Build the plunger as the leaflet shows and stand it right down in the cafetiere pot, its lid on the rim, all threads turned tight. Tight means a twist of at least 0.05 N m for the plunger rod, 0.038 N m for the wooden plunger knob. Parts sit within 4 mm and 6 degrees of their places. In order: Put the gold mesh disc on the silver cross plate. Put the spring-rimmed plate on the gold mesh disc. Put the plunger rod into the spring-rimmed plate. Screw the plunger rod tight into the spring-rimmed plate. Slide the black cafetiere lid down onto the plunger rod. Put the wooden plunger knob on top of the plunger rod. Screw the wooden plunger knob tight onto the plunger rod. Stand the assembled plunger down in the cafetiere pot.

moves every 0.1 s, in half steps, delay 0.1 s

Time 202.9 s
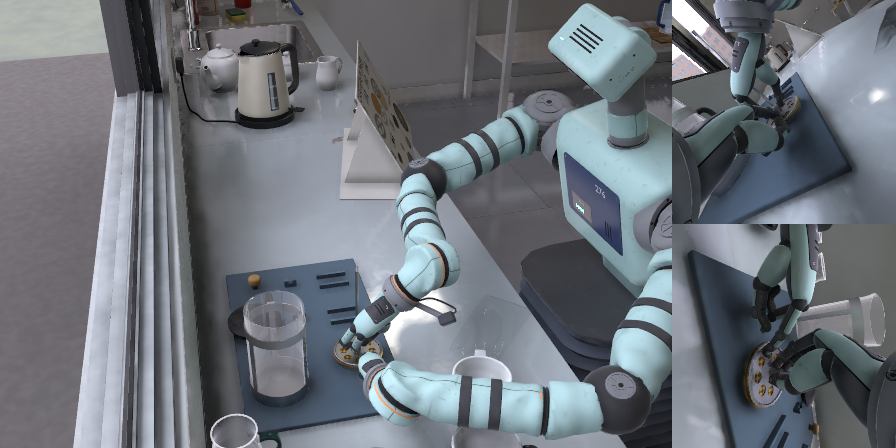C531 R504711497473589536420500441008t513530604i520549605m505552605e539670570 L508718477494594533535533413000t528434579i524407602m505466554e589681432

R507498511500388500500m500501500 Li500507502
R505498509500386500500t500498500i500503500 Li500506502
R503498508500390498500t500498500
R499498510500396498500t500504500i500497500m500496500 Li500507502
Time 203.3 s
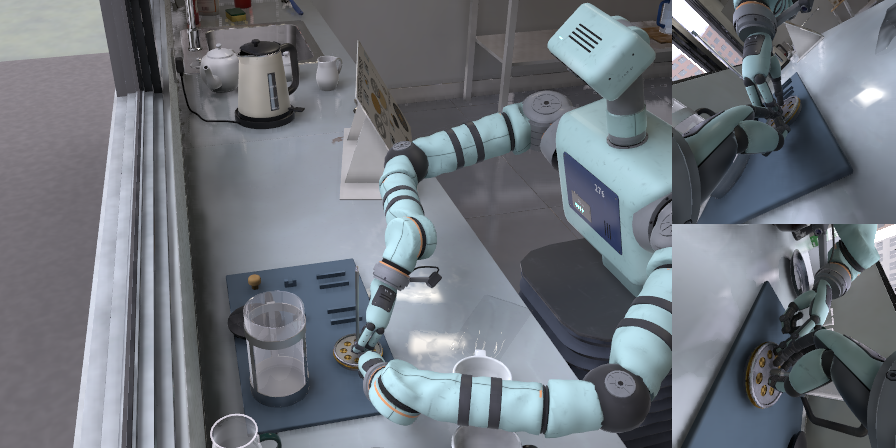C531 R505711498455589507487501401013t513527604i520552605m505554605e533670591 L508718478494594533535533413000t528434579i524408602m505466554e589681432

R495496509498400498500t500504500m500495500 Li500506502
R495494507498400498500m500495500
R495494505496396497500t500503500i500496500m500495500 Li500507502
R497496506496398497500t500498500m500500499
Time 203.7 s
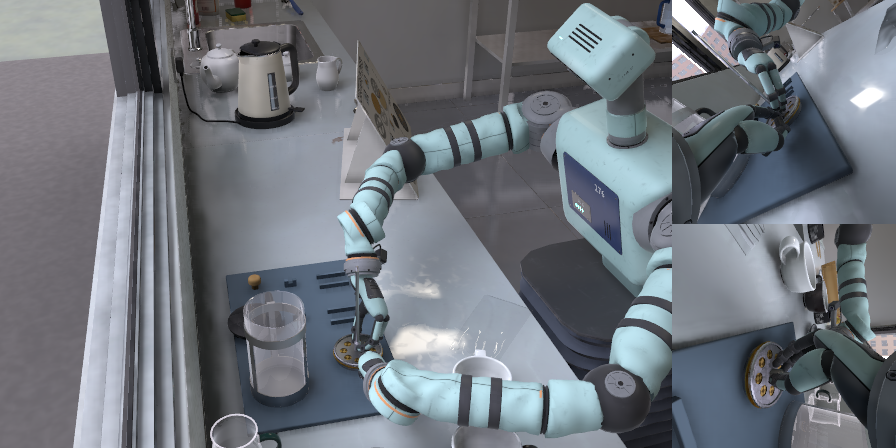C531 R504711499463590475560502420008t513530604i520549605m505551606e533671593 L508718478494594533535533413000t528434579i524407602m505466554e589681432

R502496502496434499500i500496500
R504496499498482500500i500496500 Li499507502
R504496499500540500500i500496500
R506498499502586500500t499503499i499500500m500499500
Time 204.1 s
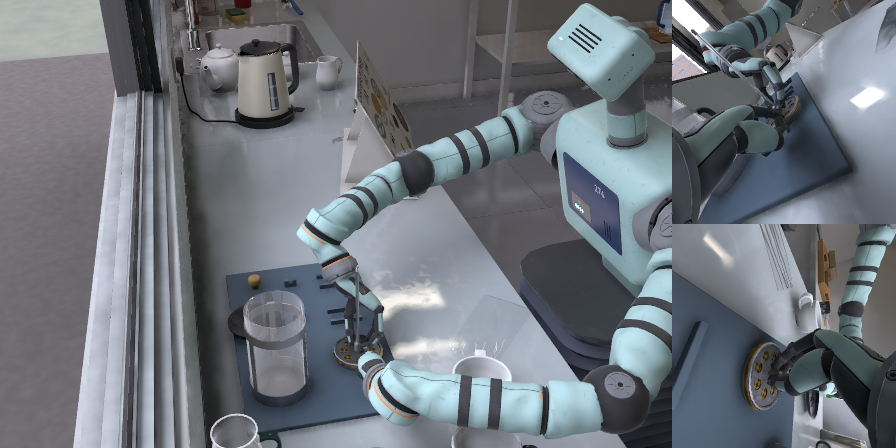C531 R504711498480589459590500457008t514527604i520545605m505550605e535671581 L508718477494594533535533413000t528434579i525407602m505466554e589681432

R506498499500600500500t500509498i499498499m500497499
R506498497498600502500t501514496i498495498m500494498
R507498495498596500500t501515495i499494497m499492497e495474509
R505496493496596499500i499494497m499491496e503500480
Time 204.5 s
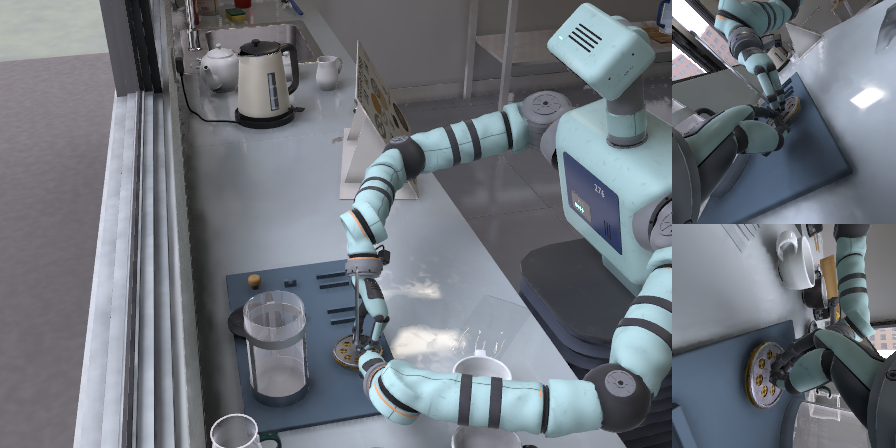C531 R505711498458589484540502408003t513531603i520544605m506551605e532669596 L508718478494594533535533413000t528434579i524408602m505466554e589681432

R501496492498600502500i499494497m499490496e508512453
R497496494500608502500t500509497i499497499
R495494493500614502500t500505498i499499500m500493497
R495496495500614502500t500501500i500501500m500499499
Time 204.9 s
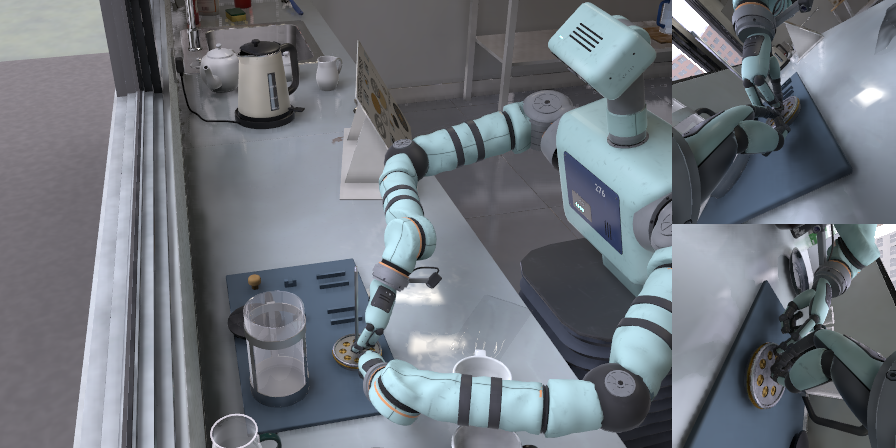C531 R505711498458589516465501406000t514535603i519540603m505551605e534669586 L508718478494594533535533412000t528434579i524407602m505466554e589681432

R496494499502596502500t500499500m500501500
R500494502502550502500t500498500i501502500m500501500
R501496504502494502500t500497500i500503500m500501499
R505498509500440502500t499497500i500504500m500502499e472498561 Li500509503
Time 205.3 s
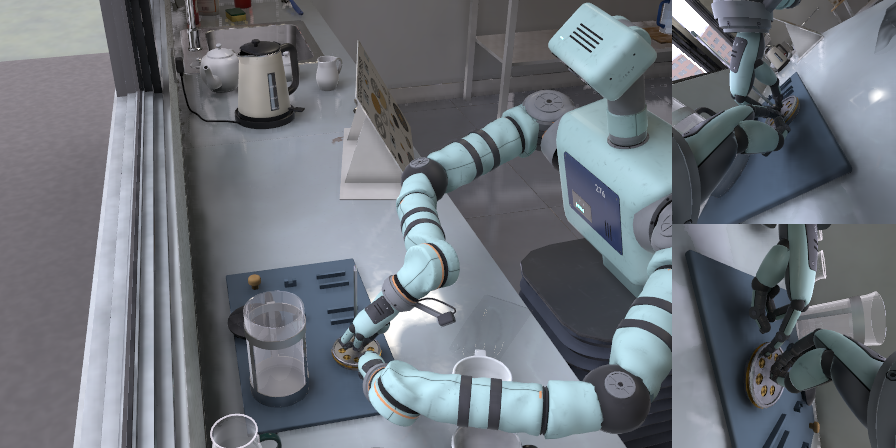C531 R504711497476589538415500447001t515534603i519540603m505553606e540669568 L508718477494594533535533412000t528434579i524406601m505466554e589681432

R507498511500404500500t499496500i500505501m500504500e463498598
R507498511500388500500m500503500e470500603
R505498509500388500500t500499500m500501500
R503498508500394498500t500498501i501506501m500498500 Li499509503
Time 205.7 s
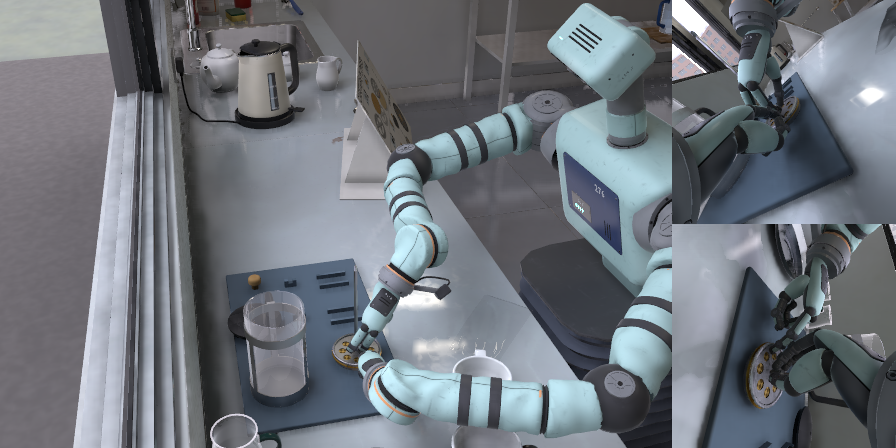C531 R505711498458589517463500407009t514530603i519546604m505556605e534669586 L508718478494594533535533412000t528434579i524407602m505466554e589681432

R501498510500398498500t499499501i501502501
R497496510498400498500t499501501i501499501m501495500
R495494507498402498500t499502501i500498501m500495500
R495494505496398499500t499503501i500496501m500495500
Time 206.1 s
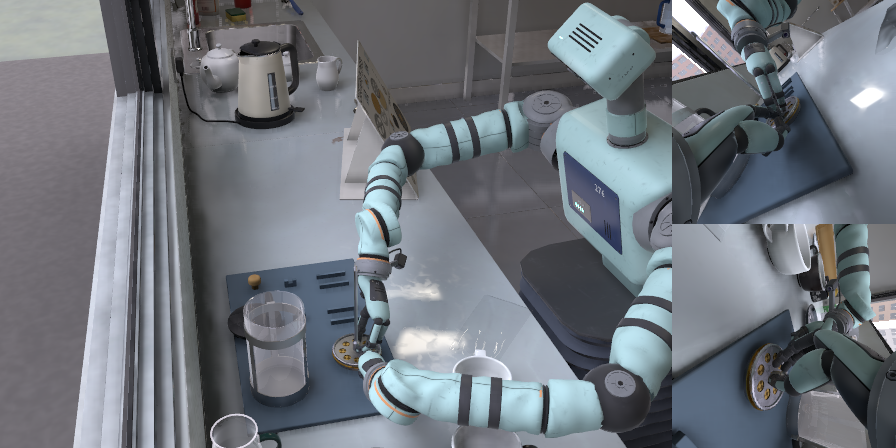C531 R505711499458589484539502408010t513528604i520548605m505554605e532668596 L508718478494594533535533413000t528434579i524408602m505466554e589681432

R496496503496392497500t499499500i500495500m500495500
R500496500496420497500t499501500i500496500m500499500
Rt500508497i499498498m500497498
R506496499500524500500t500515495i498496497m500496497
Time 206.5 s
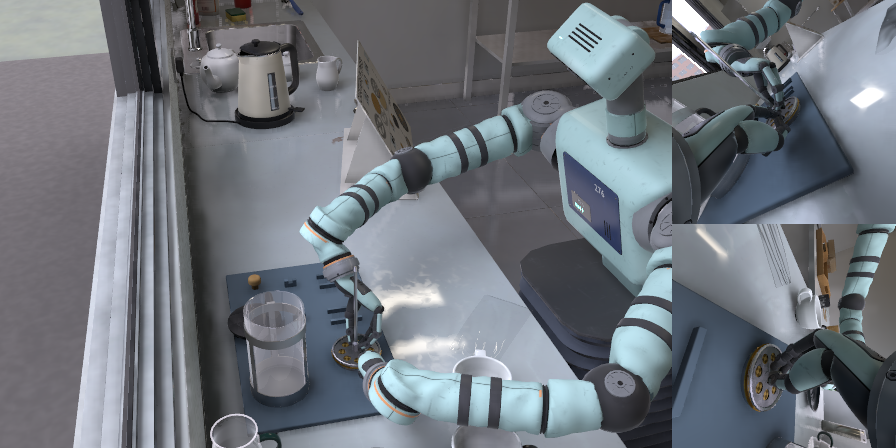C531 R504711499480589460590500456006t514528605i521544606m505549606e535670582 L508718478494594533535533413000t528434579i524408602m505466554e589681432

R506496497502574500500t501518493i498495497m500494497
R506496497500596502500t500516494m499493497 Li499507502
R506496497498598502500t500514495m499492496
R507496495498594500500m499491495 Li499506502
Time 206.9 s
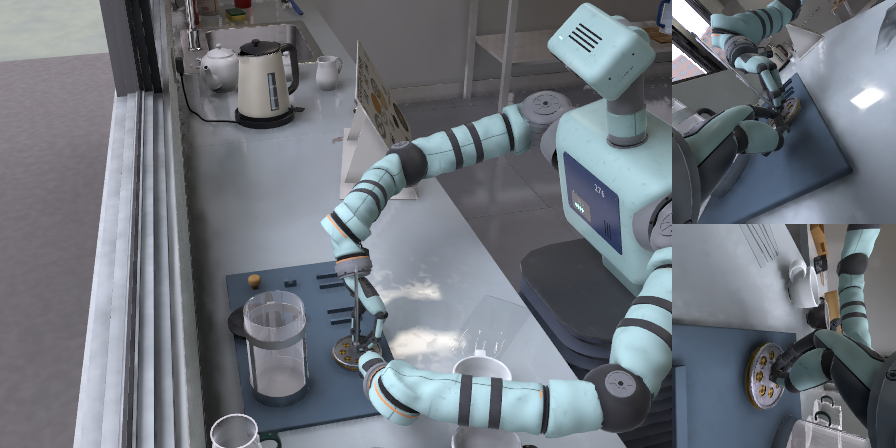C531 R504711498464589474562502422000t515533604i519542604m506550605e533671593 L508718478494594533535533413000t528434579i524409603m505466554e589681432

R507496493498592500500t499510496m500490495e499494490
R503496494498594500500e506516467 Li499505502
R499496494498602502500
R497496496500610502500
